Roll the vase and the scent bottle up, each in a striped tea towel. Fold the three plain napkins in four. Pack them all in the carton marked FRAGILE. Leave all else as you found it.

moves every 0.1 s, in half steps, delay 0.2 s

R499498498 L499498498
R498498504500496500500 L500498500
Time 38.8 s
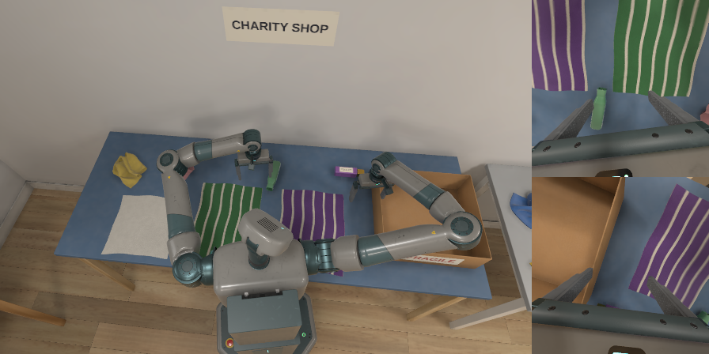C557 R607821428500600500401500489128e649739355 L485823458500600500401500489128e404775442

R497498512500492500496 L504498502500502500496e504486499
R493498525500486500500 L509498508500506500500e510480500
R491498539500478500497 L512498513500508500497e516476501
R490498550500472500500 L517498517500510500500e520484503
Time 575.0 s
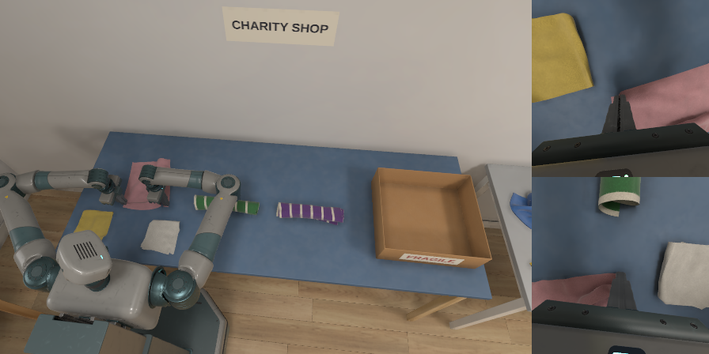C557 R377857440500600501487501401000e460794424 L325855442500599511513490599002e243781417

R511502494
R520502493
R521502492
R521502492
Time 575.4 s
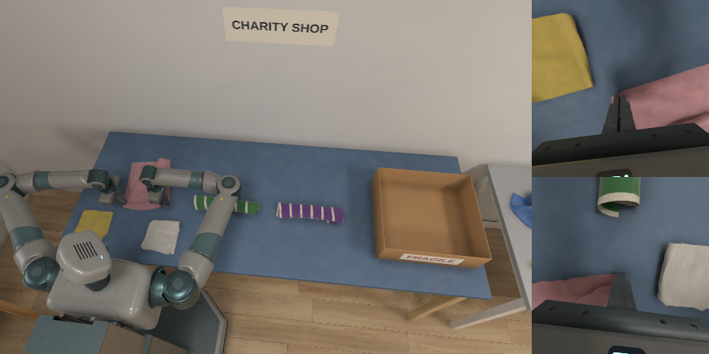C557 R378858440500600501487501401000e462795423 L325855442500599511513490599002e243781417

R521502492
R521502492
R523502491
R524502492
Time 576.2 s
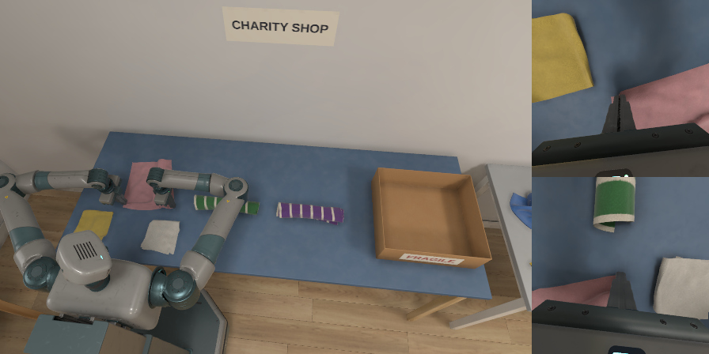C557 R385858437500600501487501401000e469795421 L325855442500599511513490599002e243781417

R523500491
R521502492
R522502493
R524502492
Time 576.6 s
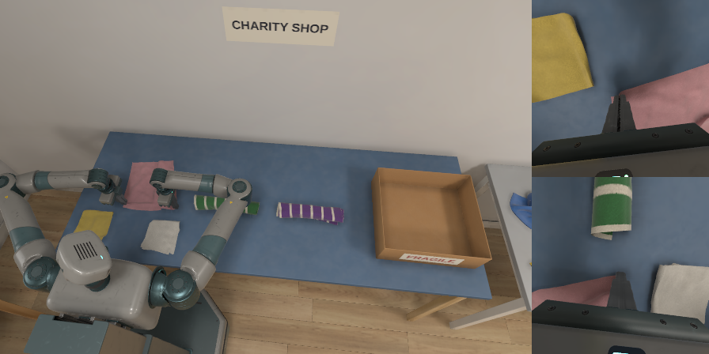C557 R389858436500600501487501401000e472796420 L325855442500599511513490599002e243781417

R524502492
R520502493
hold
hold
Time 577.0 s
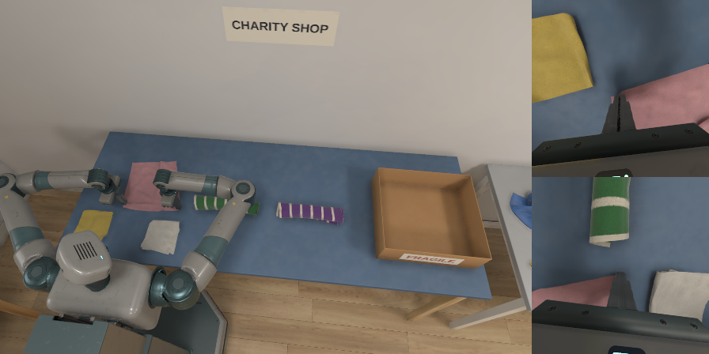C557 R393858435500600501487501401000e476796417 L325855442500599511513490599002e243781417

hold
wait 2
R502492496 L500500497496500501500
R502482496 L500504497493500500500
R500474497497500500500 L500506497490500500500
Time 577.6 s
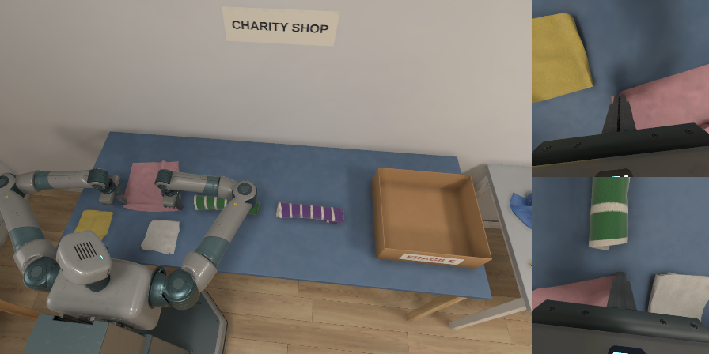C557 R394858435500600501487501401000e477796417 L325855442500599511513490599002e243781417

R500472497 L502506496490500500500
R500472497 L502506496490502500500
R500474497 L500506497490502500500
R500480497 L500504497493500500500
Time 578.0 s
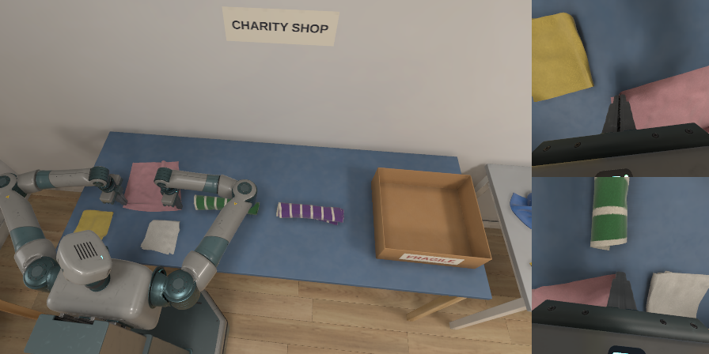C557 R394854435500600499487499401000e476793418 L325857441500600504513496599002e243781418

hold
hold
hold
hold
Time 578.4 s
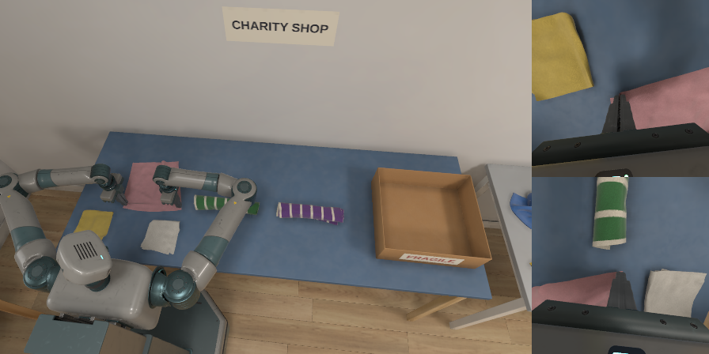C557 R394851435500600499487499401000e476791418 L325857441500600500513500599002e244782418

hold
L500500497500500500507
L501500494
L501500492500500500507
L500498490
L499500488500500500508
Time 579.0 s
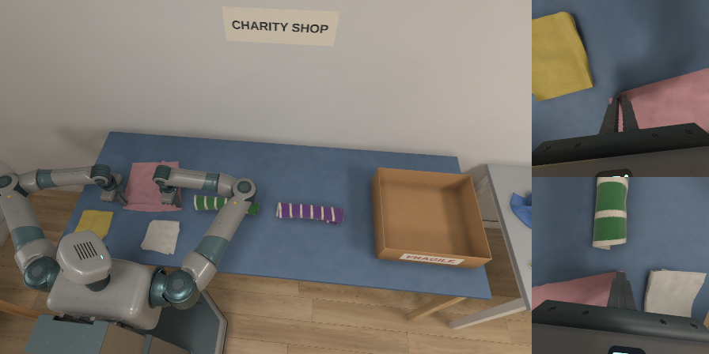C557 R394851435500600499487499401000e476792418 L325858441500600500513500599015e244782418

L499500488
L500500487500500500508
L500500487
L500502487
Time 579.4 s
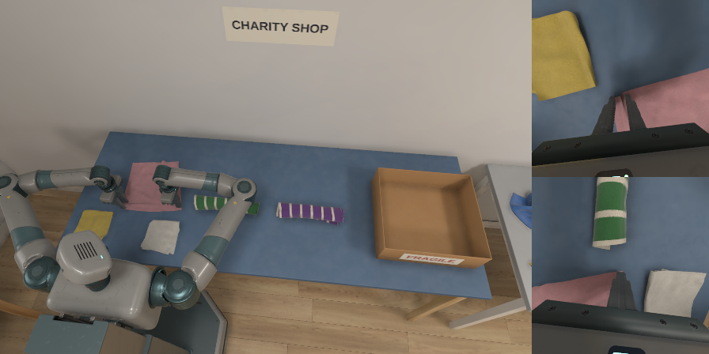C557 R394851435500600499487499401000e476792418 L325858439500600500513500599031e243782418

hold
hold
hold
hold
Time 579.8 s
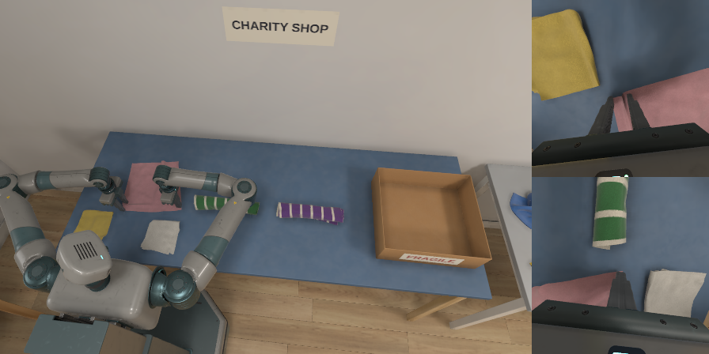C557 R394851435500600499487499401000e476792418 L325858438500600500513500599031e243782418

R500490500 L500488497
R500480503 L500474497
R498466507 L500454500
R497458510 L501442502498500501497
R496458518 L502444506
